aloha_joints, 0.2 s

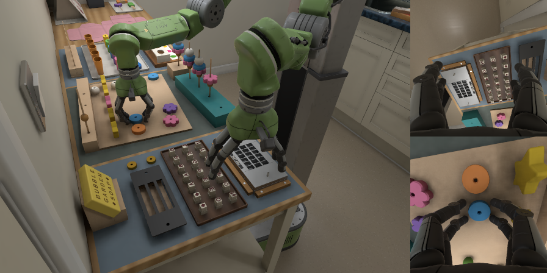R joints -24 15 25 52 144 112 173, 526 4 25, 1 0 -100, 100 -9 1, 43, tips 18 -29 147, 18 29 147, -18 29 147, -18 -29 147. L joints 40 -33 76 67 125 142 -106, 347 425 147, 0 0 -100, 98 -18 0, 126, tips 18 74 147, 18 -74 147, -18 -74 147, -18 74 147. Torso joints 845. Base. Camera 581 799 576, -27 -72 -64, -94 34 2
[0.707, -0.572, 1.318, 1.171, 2.175, 2.477, -1.857, 1.00, 0.018, 0.074, 0.147, 0.018, -0.074, 0.147, -0.018, -0.074, 0.147, -0.018, 0.074, 0.147, -0.425, 0.260, 0.443, 0.900, 2.506, 1.947, 3.024, 0.34, 0.018, -0.029, 0.147, 0.018, 0.029, 0.147, -0.018, 0.029, 0.147, -0.018, -0.029, 0.147, 0.845, 0.000, 0.000, 0.000]

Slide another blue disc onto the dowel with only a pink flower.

[0.707, -0.572, 1.318, 1.171, 2.175, 2.477, -1.857, 1.00, 0.018, 0.074, 0.147, 0.018, -0.074, 0.147, -0.018, -0.074, 0.147, -0.018, 0.074, 0.147, -0.424, 0.259, 0.444, 0.900, 2.505, 1.948, 3.023, 0.28, 0.018, -0.024, 0.147, 0.018, 0.025, 0.147, -0.018, 0.025, 0.147, -0.018, -0.025, 0.147, 0.845, 0.000, 0.000, 0.000]
